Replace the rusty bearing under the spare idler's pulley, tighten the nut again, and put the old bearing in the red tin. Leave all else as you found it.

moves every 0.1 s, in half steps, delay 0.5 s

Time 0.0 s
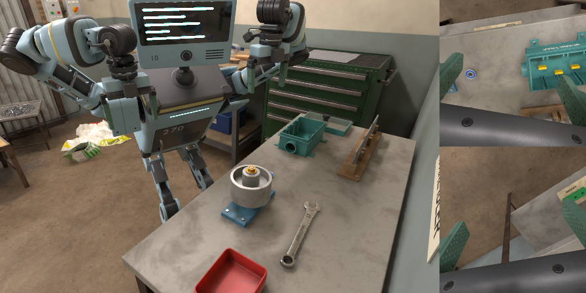C530 R438576419499600500586501550110e365532437 L536562448500600499586500551110e569544507

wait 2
R500502500e500496500 L500502500e503498501
Re499490498 Le503494503
Re499484498 Le504488505
Re498480496 Le506486504
Re498476496 Le507484506
Re497472497 Le508482508
R500502500e498470496 L500504500e508480508
R500502500e498468496 Le508478508
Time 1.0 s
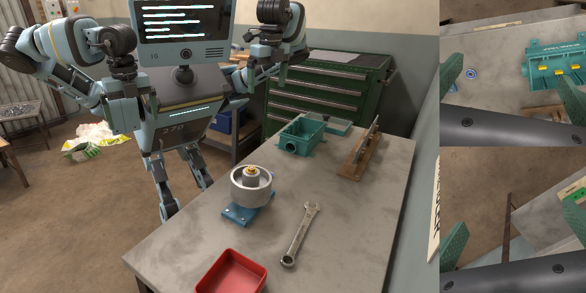C530 R439577419499600500586501550110e365530437 L536562448500600499586500551110e570543508

Re500468496 Le507478506
Re500468496 L500500500e507478506
Re500468496 Le507478506
Re500468496 Le507478506
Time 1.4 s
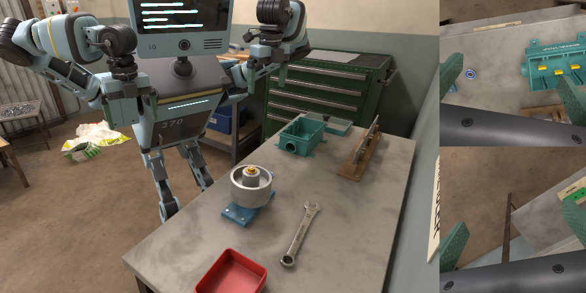C530 R439576418499600500586501550110e364524437 L536562448500600499586500551110e571539509

Re502468495 Le507478506
Re502468495 Le506478504
R500500500e504468494 Le506478504
Re502472495 L500500500e504480505
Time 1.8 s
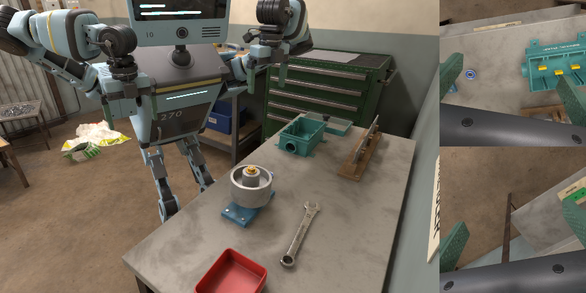C530 R439577419499600500586501550110e364517436 L536562448500600499586500551110e573534511

Re502478495 L501498502e504484505
Re503484497 Le502488504
R498498501e502488499 Le501490502
Re500492500
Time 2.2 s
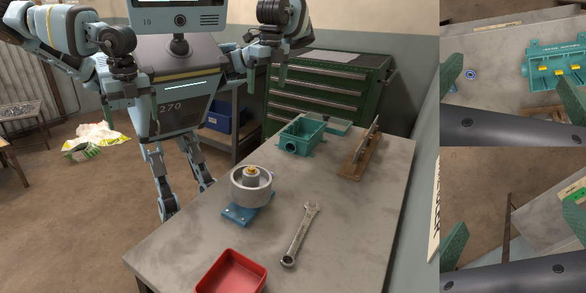C530 R439577419499600500586501550110e365510435 L536562448500600499586500551110e574529512

hold
hold
hold
hold
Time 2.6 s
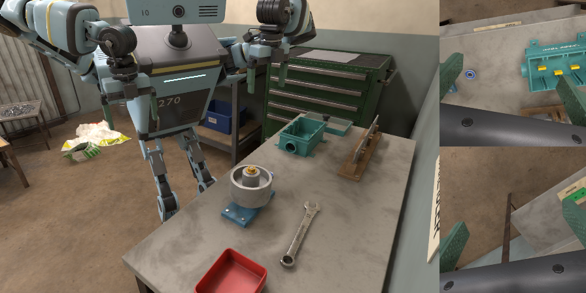C530 R439577419499600500586501550110e365506434 L536562448500600500586500551110e575526512

hold
R499496498
R494496496500502500500
R489494494499506498500
R482492493499508498500
R476492490497510499500
R474490489497510497500e473504518
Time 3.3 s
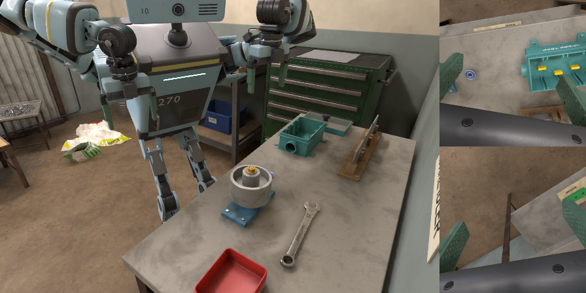C530 R438577419499600500586501550110e365505434 L536562448500600499586500551110e575526512

R471490488498512496500e469504520
R467488490500514496500e465510519
R463490490500516496500e461516521
R460490489500516496500e457520522
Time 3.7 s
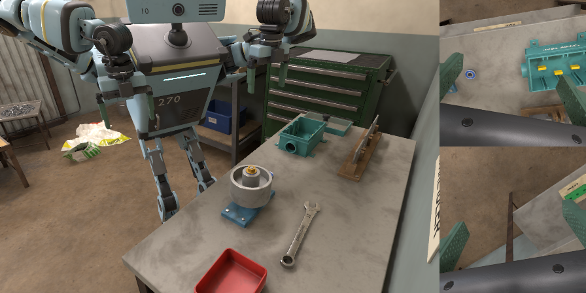C530 R435575417500600499589500546110e361507435 L536562448500600499586500551110e575526512

R459492491500516494500e455524521
R458494494501516493500e453530522
R459496496503516492500e455534521
R460500497503516492500e454540519
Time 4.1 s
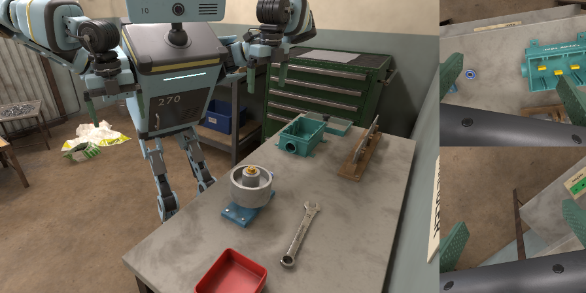C530 R430573415503600498592498539110e355508439 L536562448500600499586500551110e575525512

R463502500504516490500e455546517
R466506501506514489500e458552513
R473508503507512491500
R478512505507510491500
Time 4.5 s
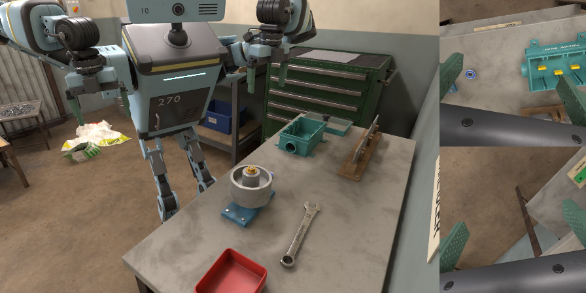C530 R420572413509600498596492526110e343516445 L536562448500600499586500551110e575526512

R484514509508508488500e472562501
R489516511509504490500e476566495
R498518510509502490500e483564490
R505518511509500492500e490564482
